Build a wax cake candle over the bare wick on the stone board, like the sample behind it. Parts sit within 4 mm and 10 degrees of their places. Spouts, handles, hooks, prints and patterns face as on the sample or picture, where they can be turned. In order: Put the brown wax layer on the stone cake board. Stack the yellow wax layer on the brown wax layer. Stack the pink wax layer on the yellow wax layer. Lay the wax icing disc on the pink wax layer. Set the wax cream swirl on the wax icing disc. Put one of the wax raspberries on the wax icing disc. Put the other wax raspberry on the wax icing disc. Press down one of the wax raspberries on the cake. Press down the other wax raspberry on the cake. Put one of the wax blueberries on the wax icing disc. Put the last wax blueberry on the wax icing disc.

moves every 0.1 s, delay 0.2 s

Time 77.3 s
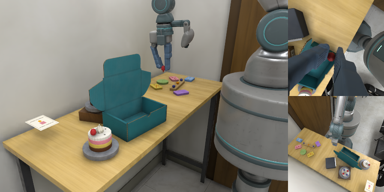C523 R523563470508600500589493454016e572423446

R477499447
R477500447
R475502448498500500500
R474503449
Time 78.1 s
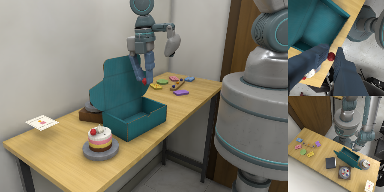C523 R503564428509600500589492455016e559429429

R461523467
R460528474499501501500
R461533479
R463534482
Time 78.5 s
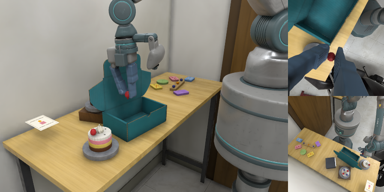C523 R488572413509600499589492455016e544439422

R472531487
R483525492
R493515496
hold
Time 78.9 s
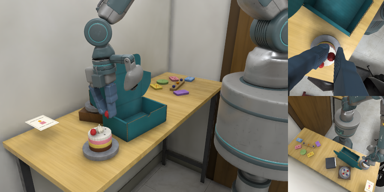C523 R475586406509600499588491454016e532452418

hold
hold
hold
hold
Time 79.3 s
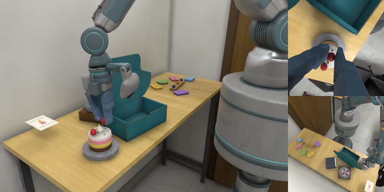C523 R473588406508600499588492454016e532453418

hold
hold
R502499501
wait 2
R501498500
R502500500
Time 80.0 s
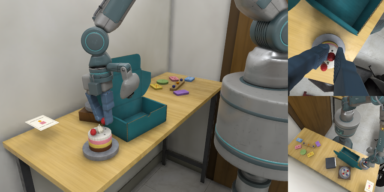C523 R474589406508600499588492454016e531453418

R504503500
R505505501
R504504501
R502504500
R501503500
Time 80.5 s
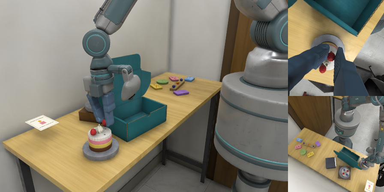C523 R474590406508600499588492454016e531453418

R501503500
R501502500
hold
hold
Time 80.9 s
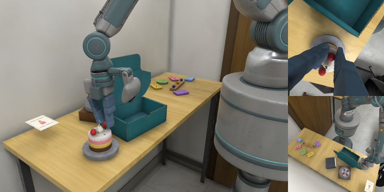C523 R474592406508600499588492454016e530455418

R502501500
R502502500
R502503500
R502503500
R502503500
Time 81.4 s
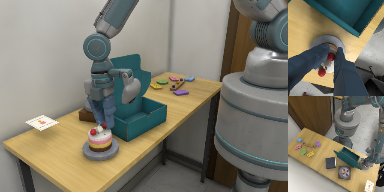C523 R474593406508600499588492454016e530455418

R502503500
hold
hold
hold
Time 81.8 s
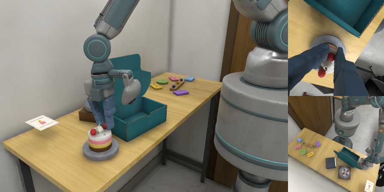C523 R474593406508600498588493454016e530455418

R502500500
R502499500500500500504
hold
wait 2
R502497500
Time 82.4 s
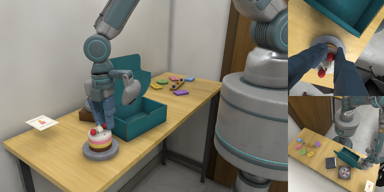C523 R474594406508600498588492454020e530455418

R502495500
R502491500
R502486499
R501483500500500502500
R497485501499500503500
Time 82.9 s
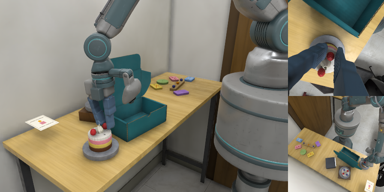C523 R475591406508600498588492454020e531453418

R494489503499500503500
R493496504
R493500504
R496502502
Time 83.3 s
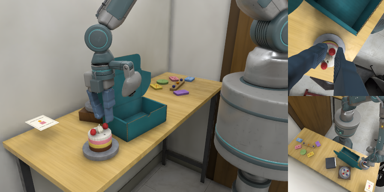C523 R473587407504600498589495454020e533451419

R500503501
R502503500
R502503500
hold
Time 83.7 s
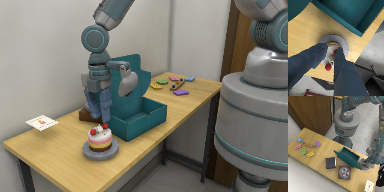C523 R471588408505600498589495454020e532452420

hold
R501500500
R501501500
R502502500
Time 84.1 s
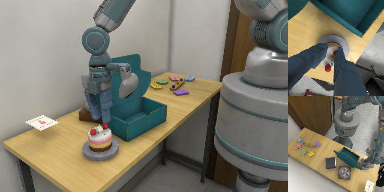C523 R471589408504600498589495454020e531453420

R502502500
hold
hold
R502502500
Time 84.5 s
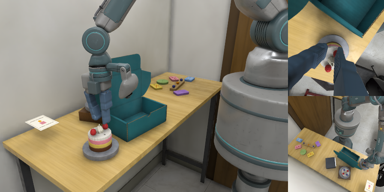C523 R471589408504600497589495454020e531453420

R502503500
R503504500
hold
hold
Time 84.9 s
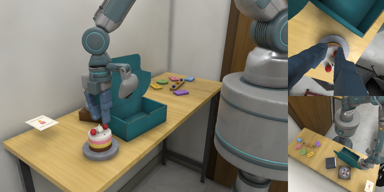C523 R471589408504600497589495454020e531453420

hold
R502504500
hold
R502502500
R502499500
R502492501
R502483500
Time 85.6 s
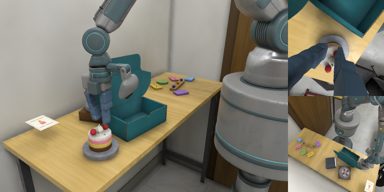C523 R471589408504600497589495454020e531453420

R499480496
R494484488
R486491479
R481497473
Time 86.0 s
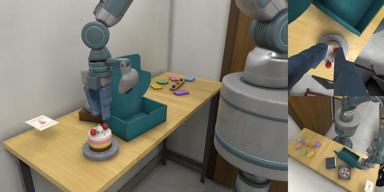C523 R471584407504600497589495454020e534450419

R482503474
R486507480
R494510489
R499511497
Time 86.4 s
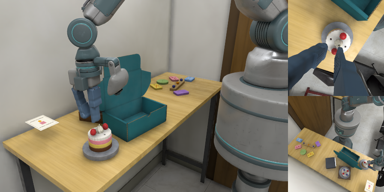C523 R463584396505600498589495454020e530456414

R502509501
R502507501
R502505500
R501504500
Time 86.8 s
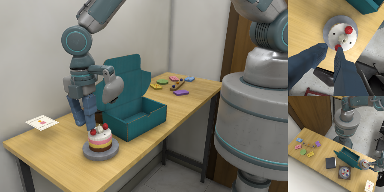C523 R462588395505600498589495454020e528459413

R501505500
R502505500
hold
R502504500
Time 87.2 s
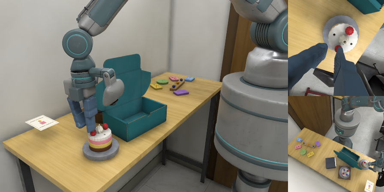C523 R462589395504600498589495454020e527460413

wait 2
R502498500
R503492501
R506482506
R512473512500499500500
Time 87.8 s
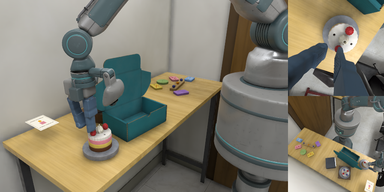C523 R462589395505600498589495454020e528459413

R519466522499498500500
R525463530499497499504
R529461535500496499500
R530463535500496499500
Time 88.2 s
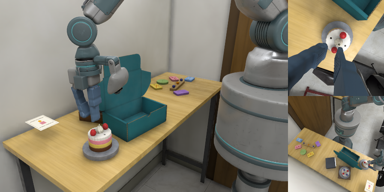C523 R467578402504600497589495456020e536448419

R531464535500496498500
R531465536500496498500
R531465537500496498500
R531466538500497498500
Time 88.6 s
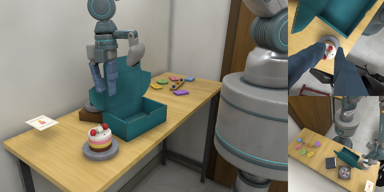C523 R479563416506600496592493461024e550435427

R531467539500497499500
R531469541500496499500
R531472543501496498500
R531475544501496498500
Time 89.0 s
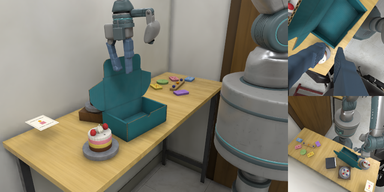C523 R491550432507600496594492466024e564426434

R530479546500496498500
R529482548500496498500
R528487550501496498500
R527491551501496499500
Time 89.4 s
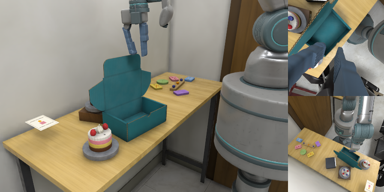C523 R503540451509600496595490471024e576421439

R526497553501496499500
R524502554501496498500
R522508554501496498500
R521512554501497498500
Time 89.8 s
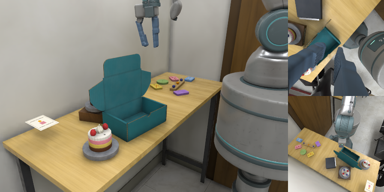C523 R514538472510599496597489477024e580420445

R521516553501497499500
R521518552500496499500
R521520551501496499500
R521522551501496499500
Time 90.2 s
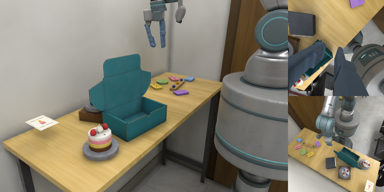C523 R522544494512599496597487481024e578423455

R522524549501496499500
R522525548501496499500
R523527547501496498500
R522528547501496499500
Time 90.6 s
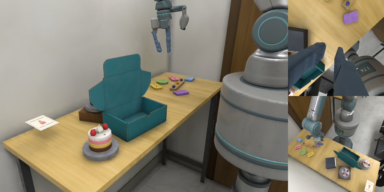C523 R531553515514599497598486487024e575428467

R522530546501496499500
R523530545502496499500
R523531543501496499500
R523532543501496499500
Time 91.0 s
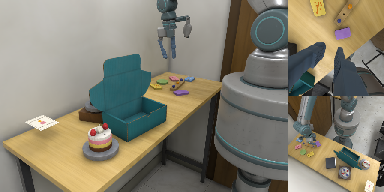C523 R540565534515599497599484493024e573437482

R523533543501496499500
R523533543502496499500
R522533542501497499500
R522534541501497499500
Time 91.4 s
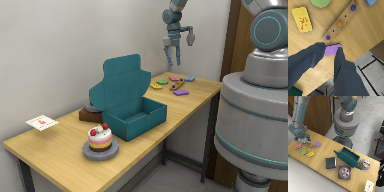C523 R550579552517599498599483498024e573448497

R522534540501496499500
R520533538502496499500
R516529530502497499500
R511523521501498499500
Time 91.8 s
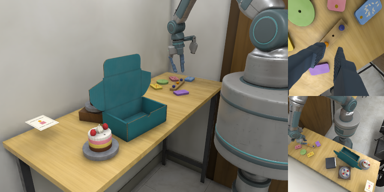C523 R559593569518598499598482503024e575462510

R506513510
R502504503
hold
hold
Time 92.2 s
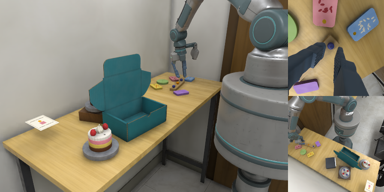C523 R563601576519598500598481505024e576469515

hold
hold
R499498498
hold
hold
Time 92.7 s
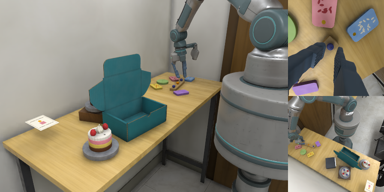C523 R563601576519598500598481505024e576468515

hold
R500504498
R499509498
R499511499
R500510499
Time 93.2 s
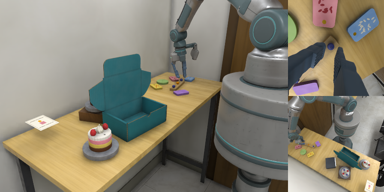C523 R563602576519598500598481505024e575470515

R500507499
R499504499
R499501499
hold
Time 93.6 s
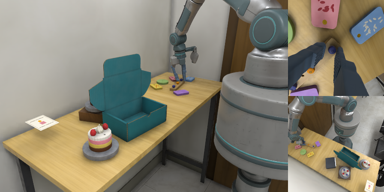C523 R562607576519598500598481505024e575472516

hold
R500499498501500500488
hold
hold
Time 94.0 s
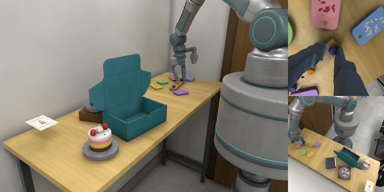C523 R562607576519598501598481505024e575472516

hold
R500496499500500500495
R500493499500500500495
R500488499
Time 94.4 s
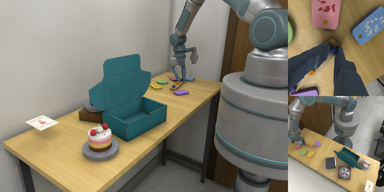C523 R562607576519598501598481505015e575472516

R500484499
R500485499
hold
hold
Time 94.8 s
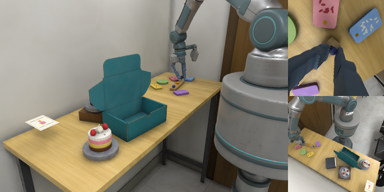C523 R562602576519598501598481505015e575469515

hold
R496489490500499500500
R492479481500498500500
R485469470500496500500
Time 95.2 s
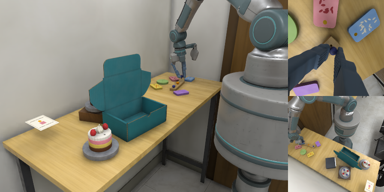C523 R562601575519598501598481506015e575467514

R482466462500495500500
R480463458500494499500
R480463457499494499500
R480465456499493500500
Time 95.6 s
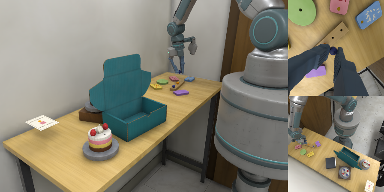C523 R555587561519598503597481512015e573453502

R480468454499494500500
R480472451499494500500
R481475449499494500500
R482478447499493500500
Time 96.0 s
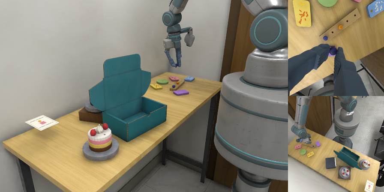C523 R546574543519598505596480521015e571440487

R483481446499494500500
R483484446499494499500
R483486445499494500500
R484488444499493500500
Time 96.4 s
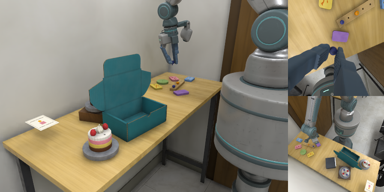C523 R539566521519598507593480530015e571431471

R484489443499494500500
R485491443498494500500
R485492443498494500500
R485493444499493500500
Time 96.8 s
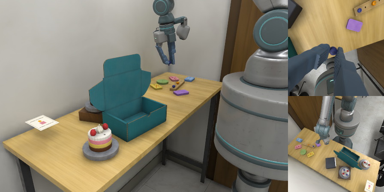C523 R532562498519598509590479539015e572426458

R484495444499494500500
R484497443499494500500
R482498444499494500500
R481500444499493500500
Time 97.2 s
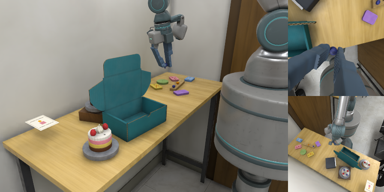C523 R525560475518598511586479547015e571424446

R480502445499494500500
R478504446499494500500
R477506446498494500500
R475509448498493500500
